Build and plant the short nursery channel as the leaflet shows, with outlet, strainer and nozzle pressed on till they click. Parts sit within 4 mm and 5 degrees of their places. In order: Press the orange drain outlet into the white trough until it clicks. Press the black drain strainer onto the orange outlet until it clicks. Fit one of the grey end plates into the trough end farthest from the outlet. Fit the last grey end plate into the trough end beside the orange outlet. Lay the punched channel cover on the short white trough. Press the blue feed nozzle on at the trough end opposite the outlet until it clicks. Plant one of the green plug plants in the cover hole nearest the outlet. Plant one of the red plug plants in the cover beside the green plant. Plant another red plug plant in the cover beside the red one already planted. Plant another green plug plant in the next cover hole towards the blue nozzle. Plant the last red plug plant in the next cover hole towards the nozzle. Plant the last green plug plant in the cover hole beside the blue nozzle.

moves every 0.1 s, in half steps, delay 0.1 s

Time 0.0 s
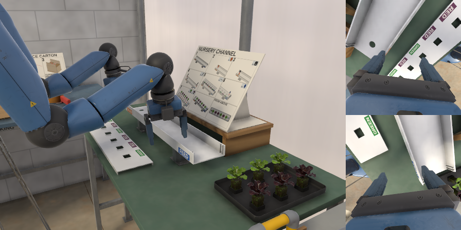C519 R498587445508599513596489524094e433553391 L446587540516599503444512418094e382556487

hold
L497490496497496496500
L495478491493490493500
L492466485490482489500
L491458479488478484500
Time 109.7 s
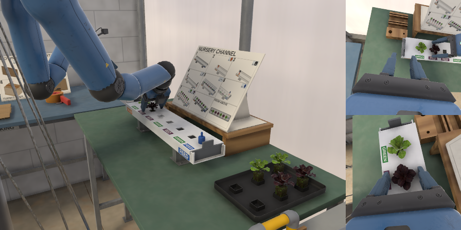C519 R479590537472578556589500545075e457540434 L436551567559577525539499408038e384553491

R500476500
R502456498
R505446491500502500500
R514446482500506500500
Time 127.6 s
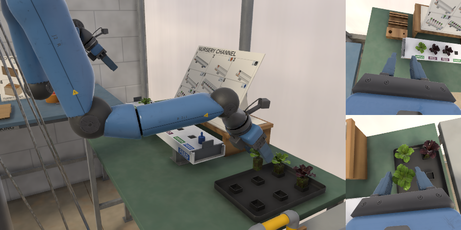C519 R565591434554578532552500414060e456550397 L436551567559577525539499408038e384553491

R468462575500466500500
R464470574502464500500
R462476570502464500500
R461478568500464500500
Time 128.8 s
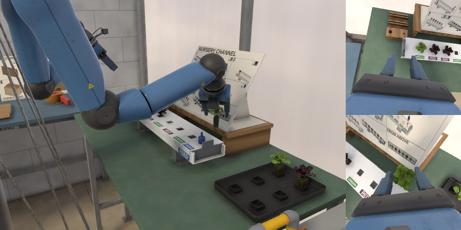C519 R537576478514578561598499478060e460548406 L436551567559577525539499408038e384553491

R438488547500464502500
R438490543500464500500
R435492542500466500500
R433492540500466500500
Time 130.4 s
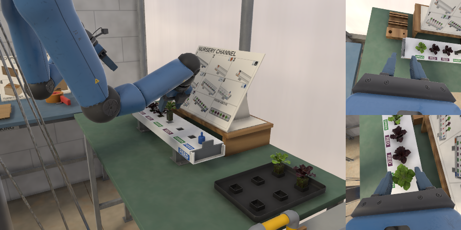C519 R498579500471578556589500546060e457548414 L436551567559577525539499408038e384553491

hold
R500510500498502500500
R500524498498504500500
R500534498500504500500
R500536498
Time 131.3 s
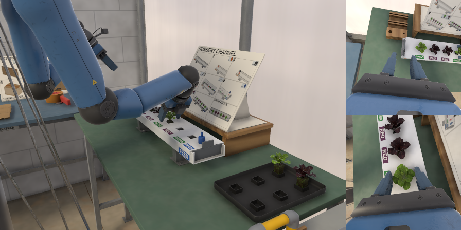C519 R498589500472578556590500544060e456548413 L436551567559577525539499408038e384553491

hold
hold
R500500500500500500515
hold
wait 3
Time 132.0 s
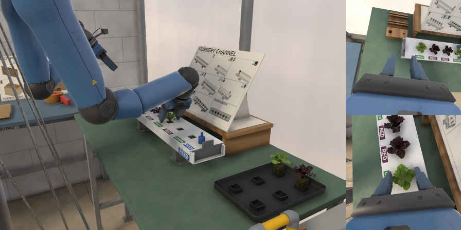C519 R498589500472578557590500544065e456548413 L436551567559577525539499408038e384553491

hold
R500488500
R500466500
R504450497500502500500
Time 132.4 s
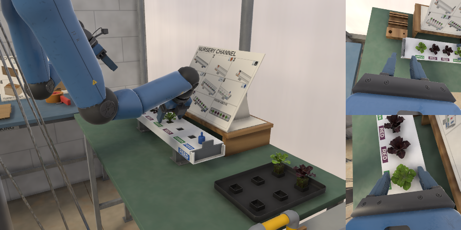C519 R498588500472578556590500544075e456548413 L436551567559577525539499408038e384553491

R511446492500504500500
R527454480500512500500
R551468460500524500500
R569480446500532502500
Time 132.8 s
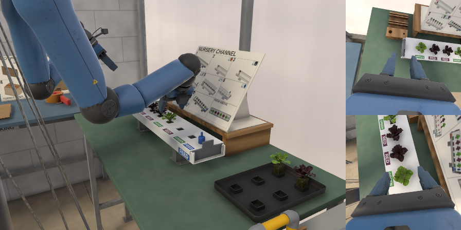C519 R503577497477578558593500537075e457548411 L436551567559577525539499408038e384553491

R579486442502534502500
R580492440502534500500
R578498438500536500500
R578500440500536500500
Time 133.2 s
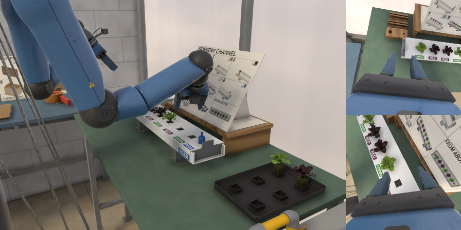C519 R520574483492577563599500512075e458549406 L436551567559577525539499408038e384553491

R578500440500536498500
R580502438500536498500
R580502438502536500500
R580504438502536500500
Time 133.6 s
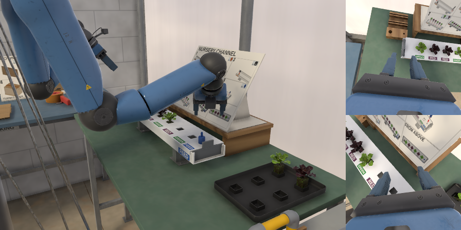C519 R537575469510577563599500484075e460549402 L436551567559577525539499408038e384553491

R580506436500536498500
R578506436500536498500
R578506436500536500500
R580508436502536500500
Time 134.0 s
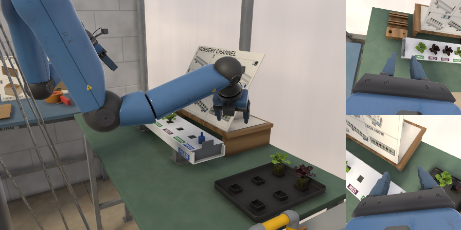C519 R555576455527576559591500458075e464548400 L436551567559577525539499408038e384553491

R580510436502536498500
R578512436500536498500
R577512434500536498500
R577514434500536498500
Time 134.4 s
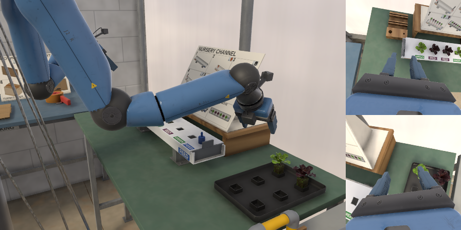C519 R572578440543575550576500435075e470546398 L436551567559577525539499408038e384553491

R577516434500536498500
R574520437500536498500
R570528439500534498500
R556532452500526498500
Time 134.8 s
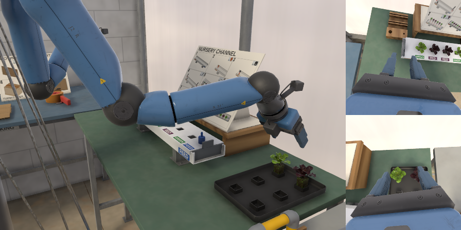C519 R589583426555575537555500417075e478542396 L436551567559577525539499408038e384553491

R532534471500516500500
R514530488500508500500
R503520495
R500512500
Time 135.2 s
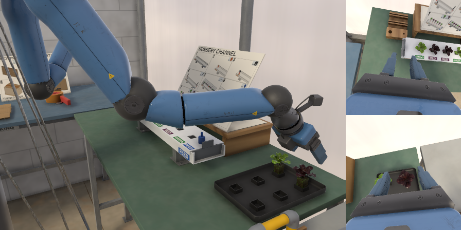C519 R596590420559575531546500411075e481540396 L436551567559577525539499408038e384553491

hold
R498502500
hold
hold
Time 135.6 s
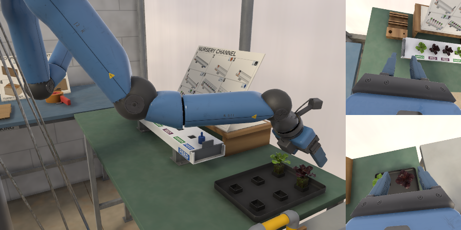C519 R595591420559574531546500411075e481540396 L436551567559577525539499408038e384553491

R500500500
hold
R500508502
R498524502
R498538502
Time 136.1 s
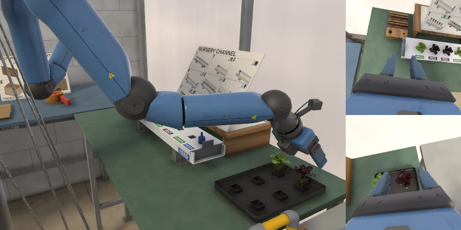C519 R595593420559575531546500411075e482540396 L436551567559577525539499408038e384553491

R498546500
R500540500
R500530500
R498520500
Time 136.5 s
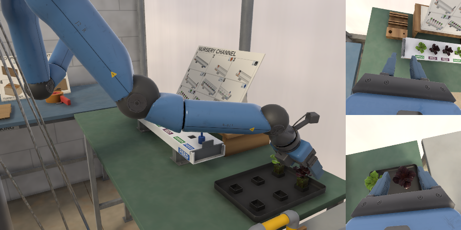C519 R595602420559574531546500411075e483539396 L436551567559577525539499408038e384553491

R498510500
R500504500
hold
hold
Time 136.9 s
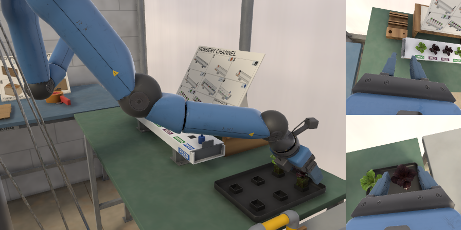C519 R595604420559574531546500411075e484538396 L436551567559577525539499408038e384553491

R500498500500500500497
hold
hold
R500500500500500500496
hold
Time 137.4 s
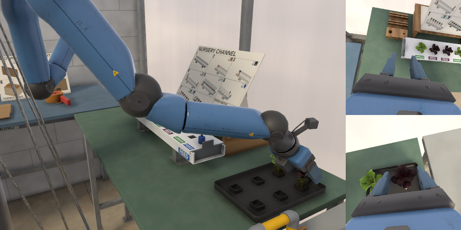C519 R595604420559575531546500411071e484538396 L436551567559577525539499408038e384553491

R500500500500500500497
hold
hold
R500498500500500500497
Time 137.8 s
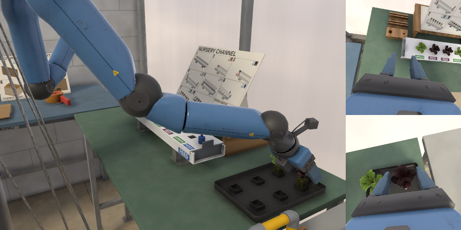C519 R595604420559574531546500411068e484538396 L436551567559577525539499408038e384553491

hold
hold
hold
R500496498500500500497
R498478498500500500496
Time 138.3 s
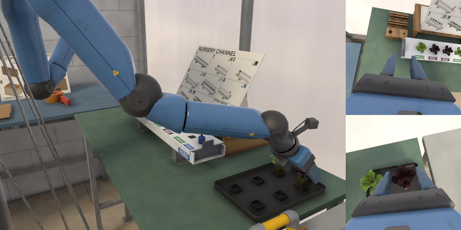C519 R595604420559575531546500411065e484538396 L436551567559577525539499408038e384553491

R498454500
R495428505500496500500
R486410512500492500500
R466412527500482500500
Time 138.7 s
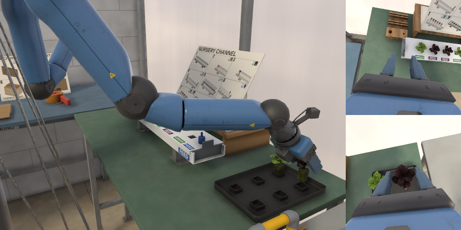C519 R595592421559574532548500412062e480541396 L436551567559577525539499408038e384553491

R447426540500472500497
R436442550500466500509
R431458552500464500497
R431470552500464500500
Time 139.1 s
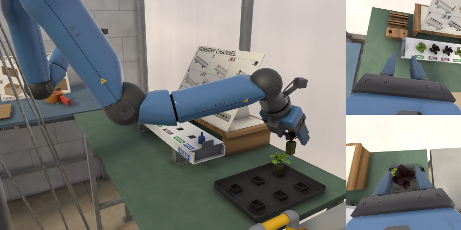C519 R583577430551575543565499424060e473544396 L436551567559577525539499408038e384553491

R431476552502462500500
R429482553502462502509
R429486551500462502500
R429486551500462500497
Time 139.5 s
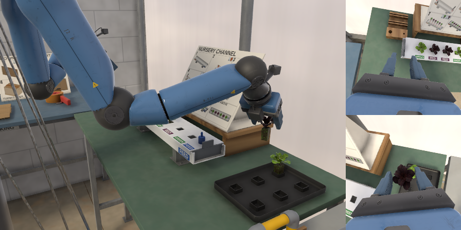C519 R567572441537575555583500444059e468546397 L436551567559577525539499408038e384553491

R429488553500464500500
R431492550500464502500
R430494549500462502500
R428496549502462500500
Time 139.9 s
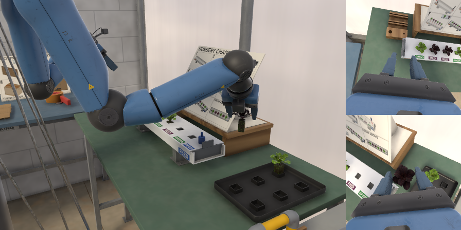C519 R552569452521575563595500469060e465548399 L436551567559577525539499408038e384553491

R428498547502464500500
R428498547500464502500
R430498547500464502500
R430500547500464500500
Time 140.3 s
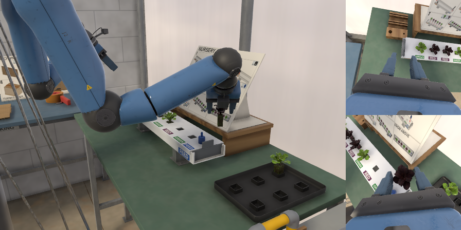C519 R536569463502575567600500497058e462548401 L436551567559577525539499408038e384553491

R430502547500464500500
R430506545500464502500
R429510543500464502500
R431514542500464500500
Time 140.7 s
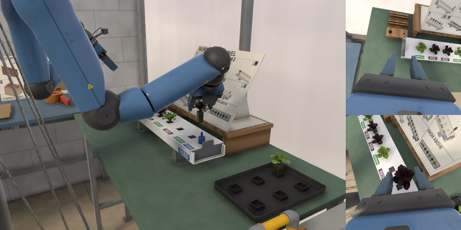C519 R521570474484575565597500524058e460549405 L436551567559577525539499408038e384553491

R435520540500466500500
R452526529500476500500
R472530516500486500500
R489526506
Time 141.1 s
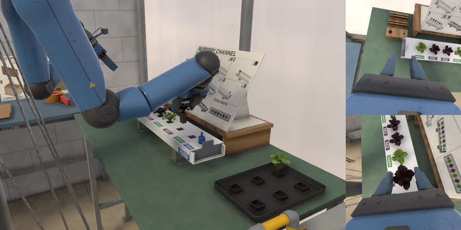C519 R508575482470575559589500545058e459549407 L436551567559577525539499408038e384553491

R498516500
R502508500
R500504500
hold
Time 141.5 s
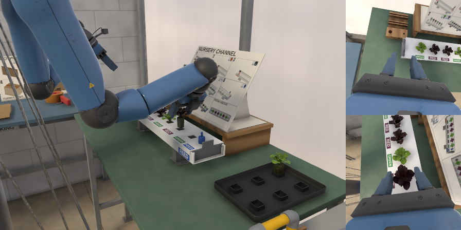C519 R508578482470575559589500546058e458549407 L436551567559577525539499408038e384553491

hold
hold
R500514498502502502500
R499528496
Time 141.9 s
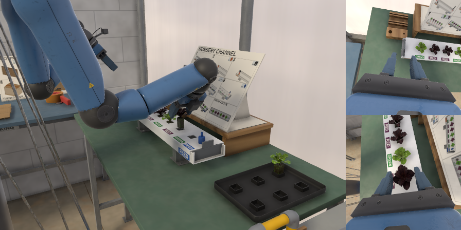C519 R508580482470574560589500545058e458549406 L436551567559577525539499408038e384553491

R499534496
R500534498
R500530500
R500522500
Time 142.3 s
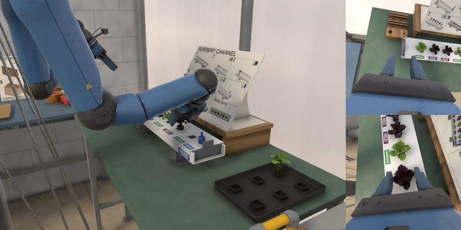C519 R508587481469574560589500545058e457549406 L436551567559577525539499408038e384553491

R500514500
R498508500
hold
hold
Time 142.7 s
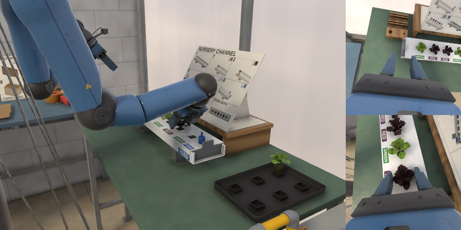C519 R508589482470574560589500545058e457549406 L436551567559577525539499408038e384553491

hold
R500500500500500500500
hold
hold
R500500500
R500500500500500500517
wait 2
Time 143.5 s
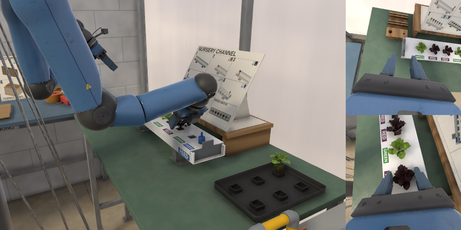C519 R508589482470574560589500545058e457549406 L436551567559577525539499408038e384553491

hold
hold
hold
R500492500
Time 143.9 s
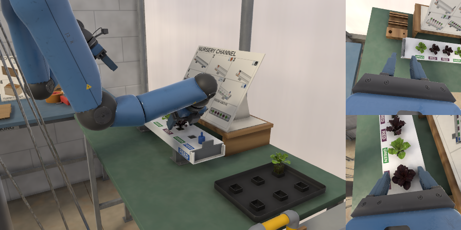C519 R508589482470574560589500545075e457549406 L436551567559577525539499408038e384553491

R500474498498500500500
R502460498498502500500
R507454495500506500500
R521456489500512500500
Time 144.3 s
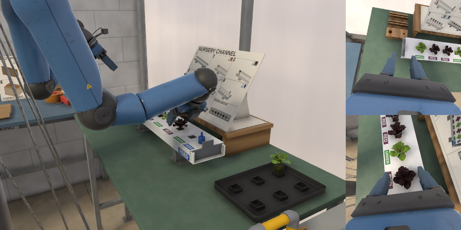C519 R508583481470574560590500544075e457549406 L436551567559577525539499408038e384553491

R540470482500522500500
R555484474500530500500
R560492471500534500500
R562496471500536500500
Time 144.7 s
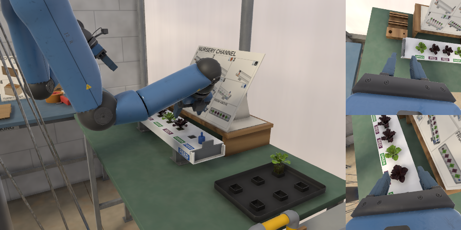C519 R518577477482574565596500526075e458549404 L436551567559577525539499408038e384553491

R562498471500536500500
R562500469500536500500
R560502469500534500500
R560502469500534500500
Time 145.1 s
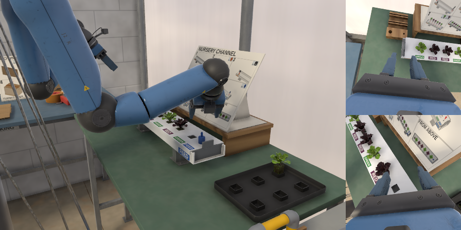C519 R531577470500574567600501499075e459549402 L436551567559577525539499408038e384553491

R562504469498536498500
R562504469498536498500
R560504469500534500500
R562506467500534500500
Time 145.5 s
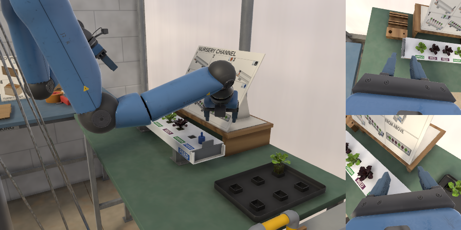C519 R545578463518575564596500473075e460549401 L436551567559577525539499408038e384553491

R562508467500536498500
R560508465500536498500
R560508465500536500500
R560508465500534500500
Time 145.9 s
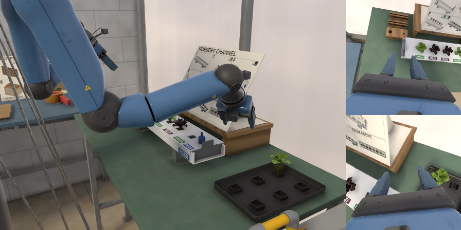C519 R559579455535574557585500448075e463548400 L436551567559577525539499408038e384553491

R560510465498534500500
R560512465498536500500
R560514465500536498500
R560516465500536498500
